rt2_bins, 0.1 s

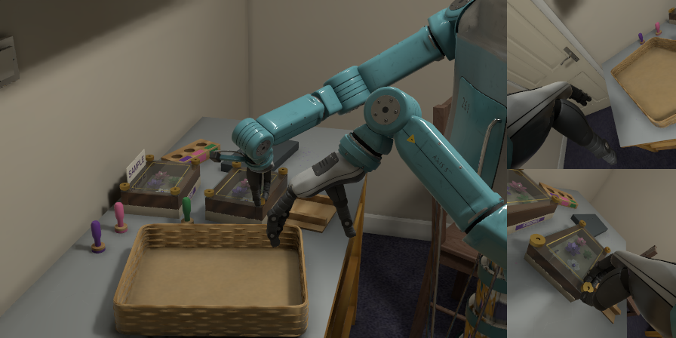R 506 -259 861, 0 1 -100, -38 -93 -1, 16, tips 14 33 123, 24 63 126, 6 64 125. L 478 233 1056, 0 0 -100, -100 0 0, 96, tips 15 12 123, 21 -106 124, 4 -106 125. Base. Camera 652 1047 1547, -9 -90 -42, -99 10 -1

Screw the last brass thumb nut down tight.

0 128 128 128 128 127 135 246 127 123 129 128 131 129 128 131 129 128 128 128 128 128 128 0 128 128 128 128 128 128 128 128 128 128 128 128
